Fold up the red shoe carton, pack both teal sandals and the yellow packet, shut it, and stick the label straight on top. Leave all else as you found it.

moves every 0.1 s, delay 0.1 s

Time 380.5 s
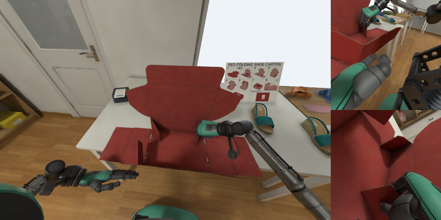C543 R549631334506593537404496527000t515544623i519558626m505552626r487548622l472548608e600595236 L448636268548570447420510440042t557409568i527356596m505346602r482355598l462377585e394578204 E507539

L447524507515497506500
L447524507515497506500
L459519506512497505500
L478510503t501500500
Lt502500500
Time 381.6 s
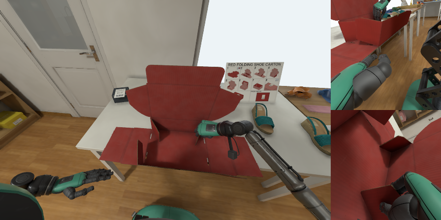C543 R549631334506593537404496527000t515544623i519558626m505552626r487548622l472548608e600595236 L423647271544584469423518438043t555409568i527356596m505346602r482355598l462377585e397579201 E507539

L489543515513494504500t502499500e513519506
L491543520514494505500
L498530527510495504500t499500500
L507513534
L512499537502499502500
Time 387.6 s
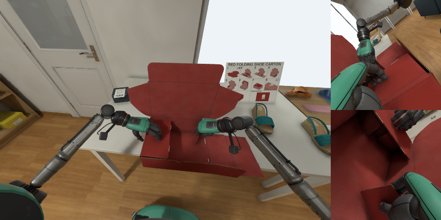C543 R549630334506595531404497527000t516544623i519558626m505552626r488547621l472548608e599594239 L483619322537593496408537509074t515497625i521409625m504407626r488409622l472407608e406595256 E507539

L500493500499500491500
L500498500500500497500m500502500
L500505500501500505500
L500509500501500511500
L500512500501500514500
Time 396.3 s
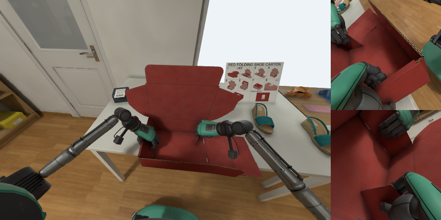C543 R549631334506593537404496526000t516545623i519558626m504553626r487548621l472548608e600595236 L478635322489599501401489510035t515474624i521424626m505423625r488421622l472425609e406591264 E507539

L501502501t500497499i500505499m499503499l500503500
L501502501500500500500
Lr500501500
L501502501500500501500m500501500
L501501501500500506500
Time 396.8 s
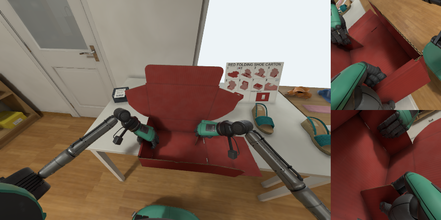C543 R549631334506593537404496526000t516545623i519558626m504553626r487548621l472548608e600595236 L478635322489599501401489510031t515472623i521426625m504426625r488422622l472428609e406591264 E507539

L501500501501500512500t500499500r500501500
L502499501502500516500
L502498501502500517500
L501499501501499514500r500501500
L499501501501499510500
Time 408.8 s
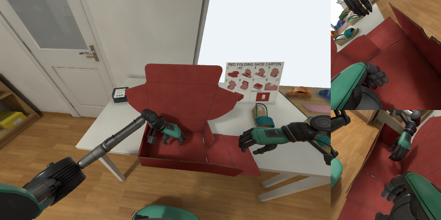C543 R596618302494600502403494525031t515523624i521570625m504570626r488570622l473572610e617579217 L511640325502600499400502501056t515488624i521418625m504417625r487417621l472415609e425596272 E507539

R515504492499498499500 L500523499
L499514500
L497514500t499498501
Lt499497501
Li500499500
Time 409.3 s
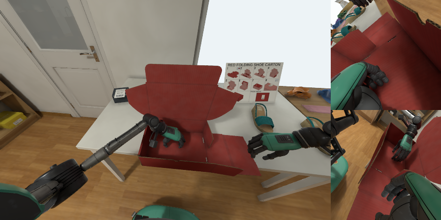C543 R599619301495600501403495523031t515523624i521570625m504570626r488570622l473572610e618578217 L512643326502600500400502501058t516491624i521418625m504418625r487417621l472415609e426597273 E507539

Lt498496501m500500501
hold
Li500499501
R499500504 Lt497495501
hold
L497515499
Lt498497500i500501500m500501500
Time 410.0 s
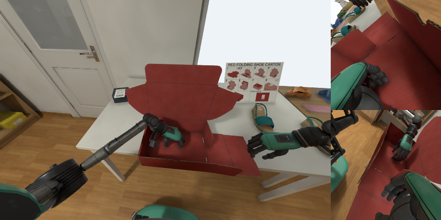C543 R599619301495600501403495524031t515523624i521570625m504570626r488570622l473572610e618578217 L512642326501600500400501501057t516490625i521418626m504417625r487417621l472415609e426597273 E507539

Lt499493499i500504499m500502499
Lt499488498i500506499m500503499
Rt513512500i500512500m500509499r500511500l501509500
Rt514522496i499515501m500513502r501514502l502513499 Lt499490500i500505500m500501500
Rt513532487i500515501m500515503r501514501l502513498 Lt499492500i500504500
Rt509531483i501515499m501515501r499515500l499513497 Lt499494500i500503500m500499500
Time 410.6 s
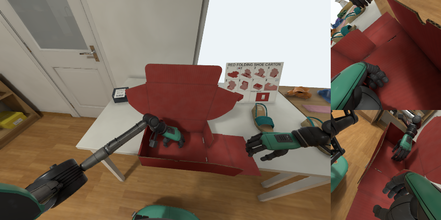C543 R599619301495600501403495524024t529544620i521584626m504582628r488584623l474584609e618578217 L512643326501600500400501501056t516490624i521418625m504420625r487417621l472415609e426597273 E507539

Rt506529479i502515498m501515500r498515499l496512497 Lt499495500i500502500
Rt503524478i502515498m500515500r498515498l495512496 Lt499496500m500498500
Rt500519480i502515497m500515499r498515497l496511495 Lt499497501i500501501
Rt500512486i501514496m500515498r499515496l497511495 L497514499m500499501
Rt502505492i501514494m500515496r499514495l497511494
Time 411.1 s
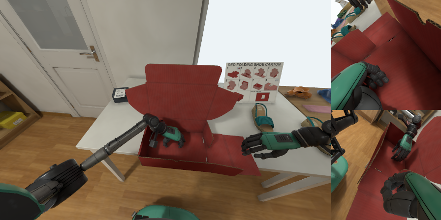C543 R599619301495600501403495524011t535581590i523608622m505606627r486608620l469603602e618578217 L512642326502600500400502501057t516491624i521419625m504418625r487417621l472415609e426597273 E507539

Rt509503494i501514494m500515496r499514494l497510494 Lt499497500
Rt510502494i501513493m500515494r499514493l498507495
Rt510502494i501510494m500515494r499513493l498505495
Rt508503492i501505496m500514493r499513492l498504496
R501502500499501500500t507503492i501506496m500514492r499511492l498504496
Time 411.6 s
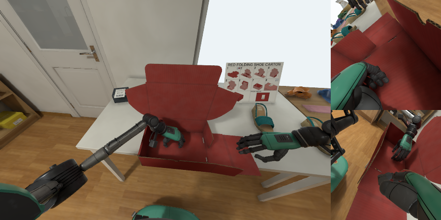C543 R599619301495600501403495524027t548585580i525623615m504630618r484629609l465613596e618578217 L512642326502600500400502501057t516491624i521419626m504418625r487417621l472415609e426597273 E507539

R510512487495503501500t504503493m500513491r499509494
R520523472490505502500t502502495i500505496m500511492r499506495l499504496 Lt499498501
R526531462486506503500t500501497i500505496m500507495r499504497l499504496
R526531460485506503500t501501498i500505496m500505497r500504497l499504496
R519524462483507503500t503502497m500504497r500503498l499504496
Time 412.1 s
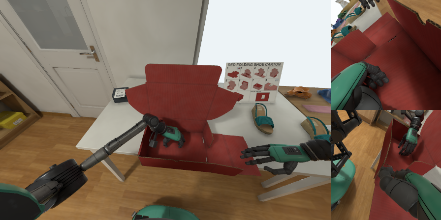C543 R608629287491598485405496532034t552589572i525630611m504646608r483640601l464617592e617578210 L512642326502600500400502501057t516491624i521419626m504418625r487417621l472415609e426597273 E507539

R510516463482508503500t503502496i501505496m500504497r500503497l499504496 Lt499497500
R501508466481508504500i501505495m500504496r500503497l499504496 Lt499496500
R496503467481508504500i501505496m500504497l499504496
R493501469481507505500i500505495m500503497l498503496
R491501470481507505500i500505495l498503496 Lt499497500
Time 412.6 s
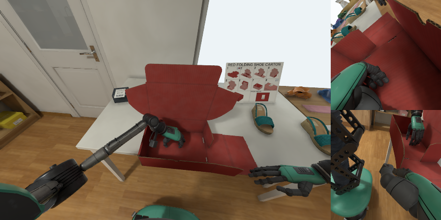C543 R609633267480588458411502545039t555591568i526637604m504653602r483645597l463622587e617576203 L512642326502600500400502501057t516491624i521419626m504418625r487417621l472415609e426597273 E507539

R482502475483507504500i500504495l498503496
R471504483487505503500i501504495l499503496
R461505497492503502500i501504495l499503496
R460504511495501501500 Lt499498501i500499500
R474502523497500501500
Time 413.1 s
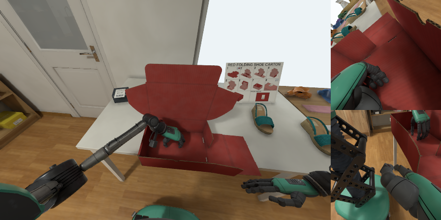C543 R594635260473577443415508551042t555591568i527643597m504653602r483645597l461625583e614578200 L512642326502600500400502501057t516491624i521419626m504418625r487417621l472415609e426597273 E507539

R492500530497500501500l500500499
R503498534496501502500 Lt499498500
R505498534495501502500 Lt499497500i500501500
R502498534495500501500r499500500l500502497 Lt499496500
R497498534494500501500r498501500
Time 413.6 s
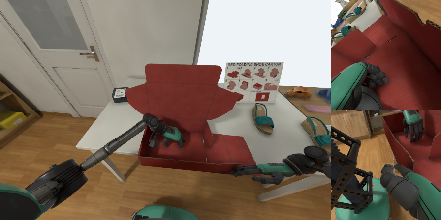C543 R592634275470572437414509551043t555591568i527644597m504653602r483644598l461623585e615582216 L512642326502600500400502501057t516491624i521419625m504418625r487417621l472415609e426597273 E507539

R490497537491501501500t501500500e496505542
R483497539488501501500t502501501r497502498e493503547 Lt499497500
R474496539486501501500e491501547 Li500499500
R465495536485501501500t499500500m499502499r500501498e485504544
R458494528485501500500e486502536
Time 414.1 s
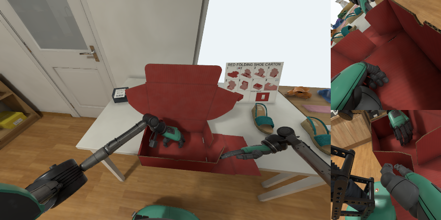C543 R582631292468556424415518549041t556592568i527644597m505652603r480646597l461624584e610585239 L512642326502600500400502501058t516491624i521419625m504418625r487417621l472415609e426597273 E507539

R454492519485500499500m498503497r502502498e486503527 Lt499497501
R452492507486499497500m499503496r501504495e487505516
R452492497486498496500t501500500m500503495
R456492485487498495500t502500501m501501499r500501498
R463493477488498495500m501498502 Li500501500
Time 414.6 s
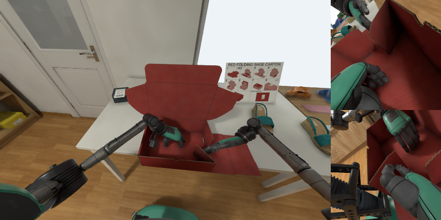C543 R559627293472537411416534541044t556591568i526644597m504656598r482648594l461624584e604588247 L512642326502600500400502501057t516491624i521418625m504418625r487417621l472415609e426597273 E507539

R492496492496500498500t499500499i501500499 Lt499496500
R523499515506502503500t498500499r500503496
R544503521514504505500
R549507511517504505500 Li500501500
R550509498517505504500t501500500i500499501r500501498 Lt499497500
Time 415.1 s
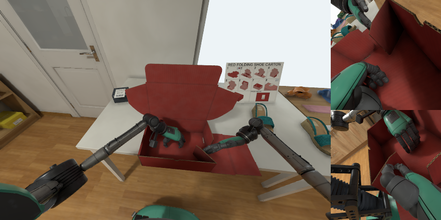C543 R568627295468545417416527547042t555591568i527644596m504653602r482647595l461624584e607586244 L512642326502600500400502501057t517491624i521419625m504418625r487417621l472415609e426597272 E507539

R549509490518506503500t503500501i500500501
R546510482517507502500t502500501
R542512476517507502500t499500500r499503496
R538513469516508502500 Lt499497501i500499500
R535514463516510501500
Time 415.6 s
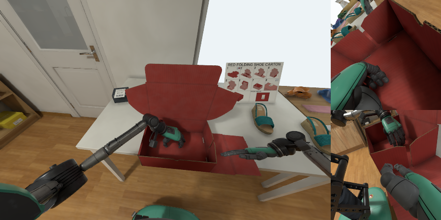C543 R590633286457566439422506562042t555591568i527644597m504653602r482647595l461624584e617579224 L512642326502600500400502501058t516491624i521419625m504418625r487417621l472415609e426597273 E507539

R533514460515510500500r500501499
R530514461514510500500t501500500
R520509474509507500500t502500501 Li500500501
R509505488 Lt499496500i500501500
Rt499500500
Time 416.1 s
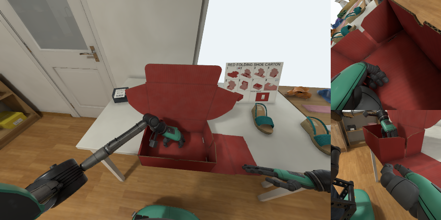C543 R602638272450577460431492572042t557591569i527644597m504653602r482648594l461624584e620570205 L512642326502600501400502501057t516491624i521419625m504418625r487417621l472415609e426597273 E507539

hold
Lt499497500
hold
Rt501500500 Li500500501
R499501501t502500500
Lt499497501
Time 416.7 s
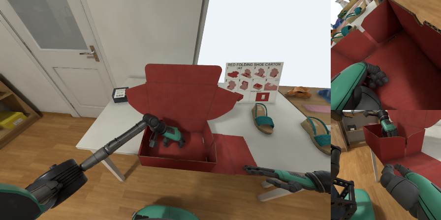C543 R602638271450576459431493572042t556591568i527644597m504653602r482648594l461625583e621570205 L512642326502600500400502501057t516491624i521419626m504418625r487417621l472415609e426597273 E507539

Rt499500499
hold
Rt499500500l500501499
hold
R500506495503501499500t501500501
R500517481509504497500t502500501
R501528470514507495500r500499501l500500501
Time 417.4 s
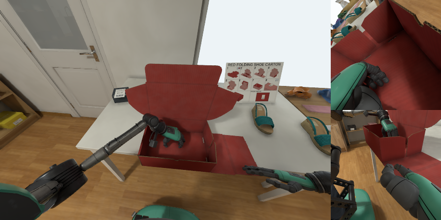C543 R602640269450578462432491572042t556591568i527644597m504653602r482648594l461626582e619570200 L512642326502600500400502501057t517491624i521419626m504418625r487417621l472415609e426597273 E507539

R502534467516508493500t499500499
R501539475516508493500t498500499r500499501l500499501
R500547487514508493500r500498502l500498502
R497545504511507494500
R493531522508504496500t501500500
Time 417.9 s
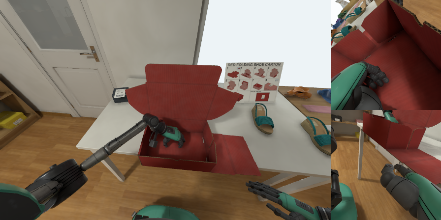C543 R602660259456589491440478577042t555591568i527644597m504653602r482645597l461623584e606580186 L512642326502600500400502501057t516491624i521419626m504418625r487417621l472415609e426597273 E507539

R491512534t502500501
R492497537502500498500e505506516
R495485531502498497500t499500500e509497510
R501474520504496496500e510490501
R505467514506492495500e511486499
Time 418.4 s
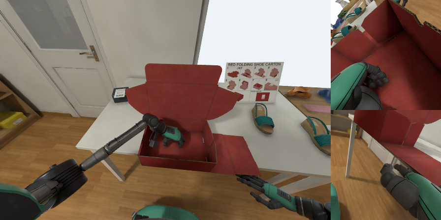C543 R599661273460592498440475576042t556591568i527644597m504653602r482645598l461623585e608582192 L512642326502600500400502501057t516491624i521419626m504418625r487417621l472415609e426597273 E507539

R506464517507488495500
R505464524507485495500t501500500
R504467529507483496500t502500501m499501499 Lt499497500
R501469533507483496500i498502497
R499471536507482497500t499500500i497505494
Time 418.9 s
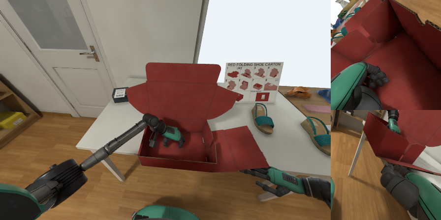C543 R602644283469595501421473556041t556591568i527641600m504654601r482645598l461623585e615577200 L512642326502600500400502501057t516491624i521419626m504418625r487417621l472415609e426597273 E507539

R497472537507482498500i497506492
R495472538506482498500i499507491m501500500
R492472537506483498500i501505493
R489471537506484498500t501500500i503503496m501500500
R489476530505487499500t503500500i505499501 Lt499498501
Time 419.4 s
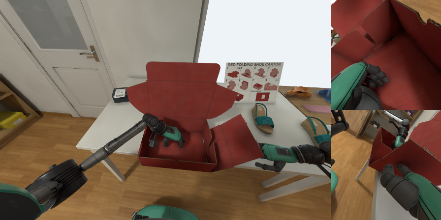C543 R600631299473596503408473528044t555591568i525647592m504653602r482645598l461623585e618577216 L512642326502600500400502501057t516491624i521419626m504418625r487417621l472415609e426597273 E507539

R493487517503493500500t502500500i505494507m499501499
R498497506t499500499i501495506m498502497 Li500499500
Ri498498503m498504495 Lt499497500
Ri497500500m498505494 Lt499496500i500500499
Lt499495500i500501500
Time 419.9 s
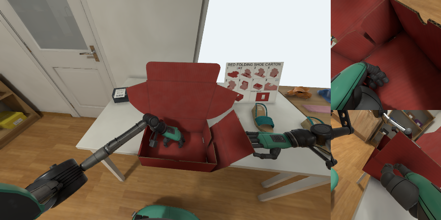C543 R597625307473596504405473516042t555591568i528643597m504653602r482645598l461623585e618578225 L512642326502600500400502501057t516491624i521419626m504418625r487417621l472415609e426597273 E507539

Rt501500501i499500500m500503496
Rt502500501m501501499 Lt499496500i500501500
R496498503500500503500t514487513i495462525m501437527r505446524l508477519
R489495505501499509500t515466531i494447529m501418521r505452524l510473522 Lt499497500
R483493507501498513500t498444546m501425509l509475518
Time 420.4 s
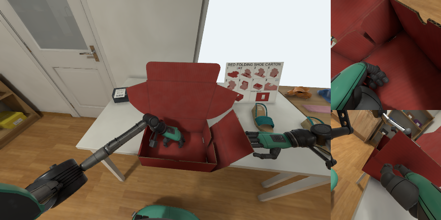C543 R596624307470595505406470516022t564585575i524624613m504622623r485617616l466612596e617579225 L512642326502600500400502501057t516491624i521419625m504418625r487417621l472415609e426597273 E507539

R481492508502498514500t461431544i498477506m500473496r501487502l504490506e493509508 Li500500501
R481492508502498514500t445445527i499494501m500496499l501496502
R481492508502499515500t458466509i500499500m500512503r501495500l501497501 Lt499497500
R481492508501498515500t482485500m500511502
R481492508502498515500t494494499m500515502
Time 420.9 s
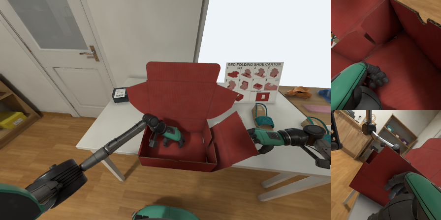C543 R586620310447585507416447512062t519507625i521590625m504578623r488591622l471593608e612585230 L512642326502600500400502501057t516491624i521419626m504418625r487417621l472415609e426597273 E507539

R481492508502498514500t496498499m500514501r500501500 Lt499498501i500499500
R481493507502499514500t497499500m500513502r500501500
R480493507501499513500
R477493507501499511500m499505500
R474493506500499507500m499502500
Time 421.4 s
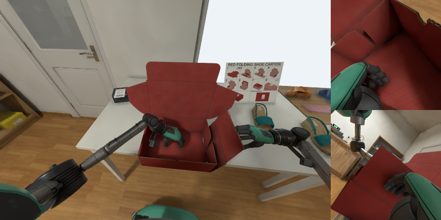C543 R575615313428569508431428508075t515503625i521590625m504594626r488592622l473592608e606590234 L512642326502600500400502501057t516491624i521419626m504418625r487417621l472415609e426597273 E507539

R471493505500500504500 Lt499497500
R470495505500500502500m500501500 Li500500499
R470496505m500499500e495505498
R470499505500500496500e498502498
R469503504499500490500m500500499e501500498
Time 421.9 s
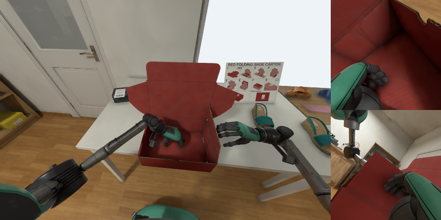C543 R562612315424565507435424507074t515502625i521590625m504593625r488592622l473592608e603593233 L512642326502600500400502501057t516491624i521419625m504418625r487417621l472415609e426597273 E507539

R471507504498500485500m500502500e503497500 Li500500501
R475509504498500482500 Li500499501
R480510504498500481500 Lt499497501
R484512504498500480500
R489514503498500480500
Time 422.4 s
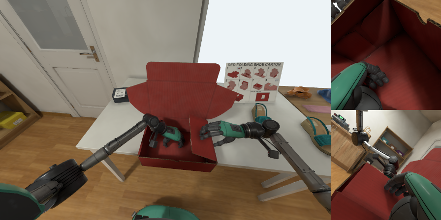C543 R549616316446584505417445509074t515502625i521590625m504592625r488592622l473592608e605591234 L512642326502600501400502501057t516491624i521419625m504418625r487417621l472415609e426597273 E507539

R494516502498500480500
R498517502498500480500t501503500i500498500m500499500r500495500l500496502
R502518502498500479500t501508500i500495500m500497500r500494500l500495502 Lt499497500
R503514502498500484500t501508500r500501500l500501500 Li500501500
R503508502499501492500t500498500i500502500m500499500 Lt499497500
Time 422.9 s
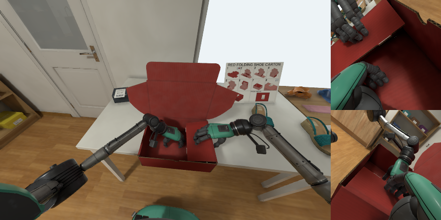C543 R549624316478598502403478510069t515506625i521589625m504591625r488587622l473589609e608587239 L512642326502600500400502501057t516490624i521419625m504418625r487417621l472415609e426597273 E507539

Li500501500
R501502501500500499500 Li499500500
Li500499500
Lt499497500
R500502502t500502500r500498500l500498501 Lt499498500
